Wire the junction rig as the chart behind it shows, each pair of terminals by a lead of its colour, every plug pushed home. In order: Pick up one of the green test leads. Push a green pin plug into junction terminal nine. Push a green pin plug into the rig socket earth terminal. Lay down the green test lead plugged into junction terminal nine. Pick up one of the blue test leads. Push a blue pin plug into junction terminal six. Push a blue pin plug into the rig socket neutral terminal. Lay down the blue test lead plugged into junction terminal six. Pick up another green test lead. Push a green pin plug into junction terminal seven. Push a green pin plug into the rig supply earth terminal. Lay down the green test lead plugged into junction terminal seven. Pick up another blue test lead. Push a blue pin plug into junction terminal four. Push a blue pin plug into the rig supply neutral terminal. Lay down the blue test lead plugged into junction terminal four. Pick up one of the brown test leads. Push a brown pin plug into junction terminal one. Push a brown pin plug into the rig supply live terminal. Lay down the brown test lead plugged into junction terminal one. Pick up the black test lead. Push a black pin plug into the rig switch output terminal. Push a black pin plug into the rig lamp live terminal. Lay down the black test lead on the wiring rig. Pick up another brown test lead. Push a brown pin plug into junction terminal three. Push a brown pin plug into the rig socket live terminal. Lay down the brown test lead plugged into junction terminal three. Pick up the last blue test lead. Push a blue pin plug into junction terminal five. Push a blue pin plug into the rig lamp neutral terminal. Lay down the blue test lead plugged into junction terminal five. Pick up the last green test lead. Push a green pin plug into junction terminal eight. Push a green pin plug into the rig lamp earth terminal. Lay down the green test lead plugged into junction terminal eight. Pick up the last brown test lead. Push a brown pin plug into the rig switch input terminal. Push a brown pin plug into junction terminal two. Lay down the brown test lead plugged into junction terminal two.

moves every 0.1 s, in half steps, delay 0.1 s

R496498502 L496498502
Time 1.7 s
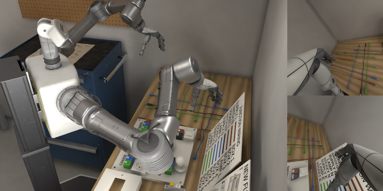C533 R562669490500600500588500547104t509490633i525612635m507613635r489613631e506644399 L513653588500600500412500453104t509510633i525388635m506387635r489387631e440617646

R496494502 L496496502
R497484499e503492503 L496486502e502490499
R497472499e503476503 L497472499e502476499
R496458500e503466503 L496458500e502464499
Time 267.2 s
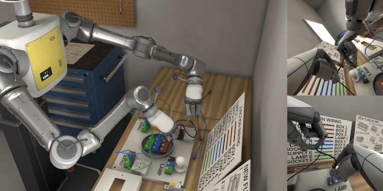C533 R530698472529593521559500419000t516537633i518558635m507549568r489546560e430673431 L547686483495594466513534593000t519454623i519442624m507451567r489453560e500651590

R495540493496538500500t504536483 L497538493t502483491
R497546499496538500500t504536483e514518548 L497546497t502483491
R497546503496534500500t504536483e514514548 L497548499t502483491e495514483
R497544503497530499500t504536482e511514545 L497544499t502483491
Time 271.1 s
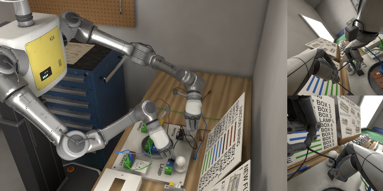C533 R529723470535594504519497402000t517538633i517559636m507549567r489547559e431682448 L548702482496594466513534593000t519454623i519442624m507451567r489453560e497657586

R499494498t500509498i502488496 Lt502483491
R497492499t500507498i501490497m500500501r500500501 Lt502483491
R497492499t500507498i500493497 Lt502483491
Rt501506499i501493498m500500502r501499501 Lt502483491
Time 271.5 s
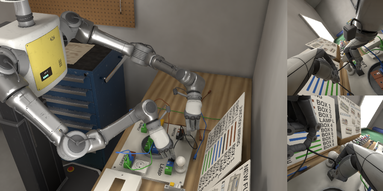C533 R529722470535594504519497402002t516536634i517559636m507549568r488547560e431682448 L548702482496594466513534593000t519454623i519442624m507451567r489453560e497657587

Rt501505499i501494498m500499502r501499502 Lt502483491
Ri501495499m500499503r500499502 Lt502483491
Rt501505498m500499503r500499503 Lt502483491
Lt502483491
Rt500504499i500496498m500500502r500499502 Lt502483491
R497494499m500500502 Lt502483491
Rr500499501 Lt502483491
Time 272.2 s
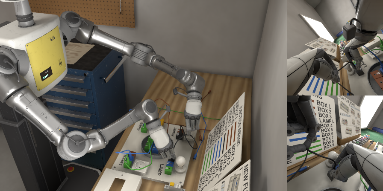C533 R530722470535594504519497402002t516535634i517559636m507548572r489545564e431681448 L548702482496594466513534593000t519454623i519442624m507451567r489453560e497657587

Rm500500501r500500501 Lt502483491
Rm500500501r500500501 Lt502483491
Rr500500501 Lt502483491
Rt500503499i500498499 Lt502483491
Rt500501500i500499500 Lt502483491
R496492500t500499500i500501500m500500499r500500499 Lt502483491
R488482498 Lt502483491
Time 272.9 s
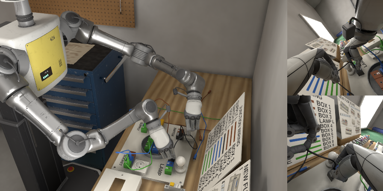C533 R529721470535594504519497402003t516534635i517560636m507548574r489545565e431681448 L548702482496594466513534593000t519454623i519442624m507451567r489453560e497657587

R481470495500498500500t500499500i500501500 L497500499500498500500t502483491
R475452493501486502500t500499500i500501500 L498508494500492500500t502483491
R475438491501474502500t499496500i499507500m500500502r500499503e486484443 L499520487500484500500t502483491
R480434489502466499500t499494500i499510500r500499505e487476434 L501534478500474500500t502483491
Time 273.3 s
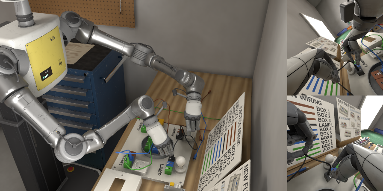C533 R525712469534594507528497404006t516532635i517562636m507548574r489544565e429680441 L548704481497594466508534594000t519454623i519442624m507451567r489453560e497658587

R485440489502462499500i499509500m500500502r500499505 L505544470502466499500t502483491
R492444491503460501500t500498500m500500502r500500503 L506548469502462499500t502483491
R496446491501460502500t500501500m500500502r500500502 L505550470499460498500t502483491
R500448489503462501500m500500502 L505550470499460498500t502483491
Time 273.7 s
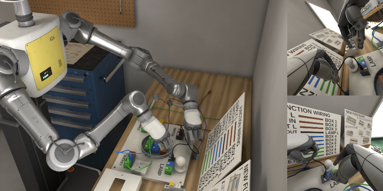C533 R524700467530594517554498416015t515528634i516571636m507548577r489543571e426675428 L550714475505594467484533593000t519454623i519442624m507451567r489453560e493664585

R502452488503462501500i500501500m500500502 L503546471499464498500t502483491
R505454487503462501500m500500502e493460449 L501532478498474496500t502483491
R508456488502460499500e494456450 L498520486498482496500t502483491
R508456488502460499500m500500502e494456455 L499508494499490498500t502483491
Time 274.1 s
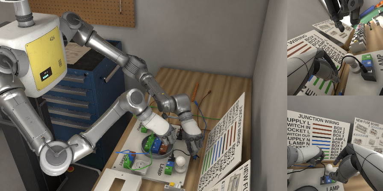C533 R525691465524594526575499434014t515529635i517572636m507548579r489543571e424667418 L551722470512594468467534588000t519454623i519442624m507451567r489453560e487673579

R508458488502462499500e494458461 Lt502483491
R511462489503466501500 Lt502483491
R509468492503470501500 Lt502483491
R507478495502478499500 Lt502483491
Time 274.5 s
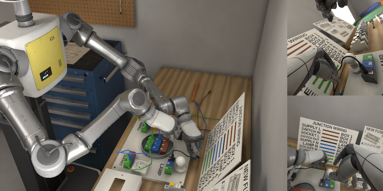C533 R527684463516593532589500454014t515529635i517572636m507547580r489543571e423659411 L551722470512594469465534587000t519454623i519442624m507451567r489453560e486674579

R503484497502488499500 Lt502483491
R501492497500494500500 Lt502483491
R498496501500498500500 Lt502483491
Lt502483491
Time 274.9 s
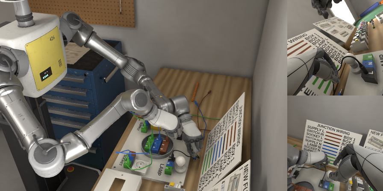C533 R527682463514593533592500460014t515529635i517572636m507547580r489543571e423657409 L551722470513594468465534587000t519454623i519442624m507451567r489453560e486674579

Lt502483491
Lt502483491
Lt502483491
R499500503 Lt502483491
Lt502483491
R499500503 Lt502483491
Lt502483491
Lt502483491
Lt502483491
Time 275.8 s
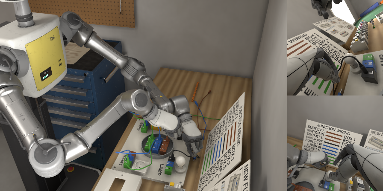C533 R527682463514593533592500460014t515529635i517572636m507547580r489543571e423658409 L551722470513594468465534587000t519454623i519442624m507451567r489453560e486674579

Lt501487495i502512495m500500501r500501501
Lt498505505i499495505m500501505r500502504
Lt494526509i497472510m500501506r500501506
Lt494535509i497464509m499501507r500503508
Lt494531505i498472505m499500507r500502507
Lt497518501m500500506r500501505
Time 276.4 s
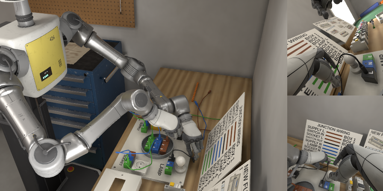C533 R527682463514593533592500460014t515529635i517572636m507547580r489543571e423658409 L551722470513594468465534587033t513481634i516412635m507453575r489456568e486674579

Lt499506499m500500504
Lt500502500
Lt500501500
L496496502
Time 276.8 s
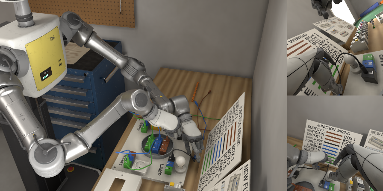C533 R527682463514593533592500460014t515529635i517572636m507547580r489543571e423658409 L551722470513594468465534587047t512492634i516406635m507453580r489456571e486674579

L496492502
L496490502
L494486502
L493482503
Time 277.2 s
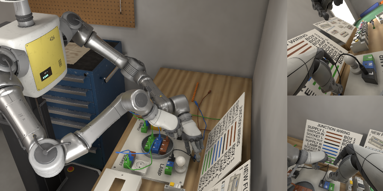C533 R527682463514593533592500460014t515529635i517572636m507547580r489543571e423658409 L551721470513594468465534587047t512493634i516406635m507453580r489456571e486674579

L491478504
L491472504
L491470504
L489466505
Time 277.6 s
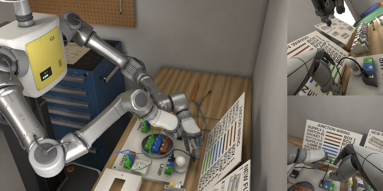C533 R527682463514593533592500460014t515529635i517572636m507547580r489543571e423658409 L550716470513594468465534587047t512493634i516406635m507453580r489456571e486674581

L487464505
L487464505
L489464505
L489462505
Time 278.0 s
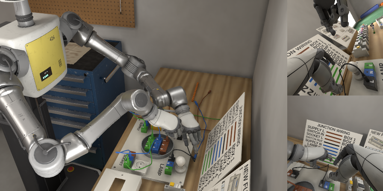C533 R527682463514593533592500460014t515529635i517572636m507547580r489543571e423658409 L548710471513594469465534587047t512493634i516406635m507453580r489456571e487673584

L491462504
L494466502
L496472502
L497478499
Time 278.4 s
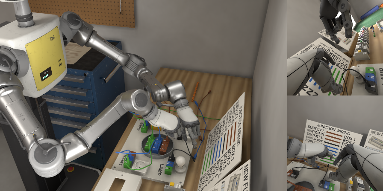C533 R527682463514593533592500460014t515529635i517572636m507547580r489543571e423658409 L547703472513594469465534587047t512493634i516406635m507453580r489456571e488671585

L498486501
L498492501
hold
hold
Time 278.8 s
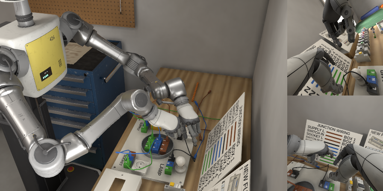C533 R527682463514593533592500460014t515529635i517572636m507547580r489543571e423658409 L547700471513594468465534587047t512493634i516406635m507453580r489456571e489671585

hold
L500478511503496501500t501497496i500503496
L506458524504492505500t502493493i500507493
L514440548508486509500t502491490i500509490
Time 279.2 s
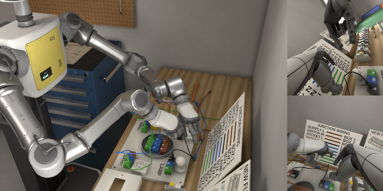C533 R527682463514593533592500460014t515529635i517572636m507547580r489543571e423657409 L547697473512595470462532587041t513488630i516411631m507453580r489456571e490669587

L521438569513480514500t502491492i500509492
L526448587514476518500t502490495i501509495
L530464596518474521500t501492498i501509498
L532482601517472519500i501510500
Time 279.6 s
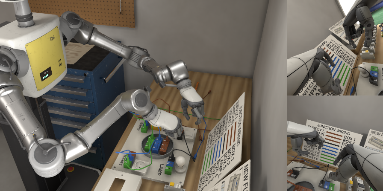C533 R527682463514593533592500460014t515529635i517572636m507547580r489543571e423658409 L553687490505598481446519582023t515477622i517423623m507453580r489456572e494663595

L532494601516472517500t500497500i501510500
L532504601514470513500t501497500i501505500
L533506603514468512500t501495500i501504500
L531510604514466507500
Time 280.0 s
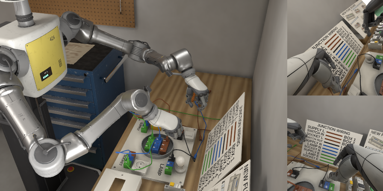C533 R527682463514593533592500460014t515529635i517572636m507547580r489543571e423658409 L560687512498600491428505569014t516472622i518431624m507453580r489456572e494659605

L530516600512464503500t501495500i500502500
L527526595512464502500t501495500
L527538589510464502500t500499500i500502500e487508530
L524554581508464499500t500495499i501506498m500500499r500500498e482516525
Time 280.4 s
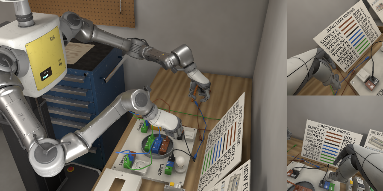C533 R527682463514593533592500460014t515529635i517572636m507547580r489543571e423658409 L566692532496600497412498548008t517467622i519433624m507453580r489456572e491660614

L520568572507464497500t500499500i500501500m500500501r500500499
L515582561505466496500t500499500i499499500m500500501r500500501
L512592549502468495500i499497501m500500501r500500501
L508596540502470495500
